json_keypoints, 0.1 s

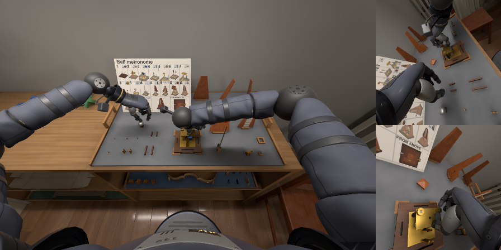R 521 -26 899, 0 0 -100, 85 -53 0, 9, tips 18 30 106, 18 64 108, 7 44 74, -10 40 65, -21 39 59. L 533 203 967, 0 0 -100, -26 96 0, 7, tips 15 -31 124, 15 -63 125, 6 -44 74, -10 -40 66, -21 -39 60. Base. Head 0 50. Camera 127 1 1410, 64 0 -77, 0 -100 0
{"right": {"points": [521.0, -25.1, 1018.8, 508.9, -18.0, 898.7, 533.2, -33.0, 898.8], "thumb": [17.7, 30.2, 106.3], "index": [17.9, 63.8, 107.8], "middle": [6.6, 43.7, 73.6], "ring": [-9.5, 40.1, 65.5], "little": [-20.9, 38.8, 59.5]}, "left": {"points": [533.3, 203.3, 1087.0, 529.9, 216.2, 967.0, 537.0, 190.2, 967.0], "thumb": [14.9, -31.2, 124.5], "index": [15.2, -62.7, 125.5], "middle": [5.9, -43.5, 74.1], "ring": [-9.8, -40.1, 65.7], "little": [-21.3, -38.9, 59.7]}, "base": [0.0, 0.0, 0.000], "head": [0.002, 0.873]}

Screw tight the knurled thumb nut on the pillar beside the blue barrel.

{"right": {"points": [522.6, -26.4, 1018.2, 508.3, -24.8, 898.2, 536.9, -27.6, 898.2], "thumb": [17.7, 30.5, 106.3], "middle": [6.6, 43.9, 73.4], "ring": [-9.6, 40.0, 65.6], "little": [-20.7, 39.2, 59.4]}, "left": {"points": [533.1, 203.0, 1086.7, 529.8, 216.0, 966.7, 536.8, 190.1, 966.7], "thumb": [15.0, -31.5, 124.5], "index": [15.7, -63.3, 125.6], "middle": [5.7, -43.7, 74.2], "ring": [-9.8, -40.0, 65.7], "little": [-20.9, -39.5, 58.9]}, "head": [0.004, 0.872]}
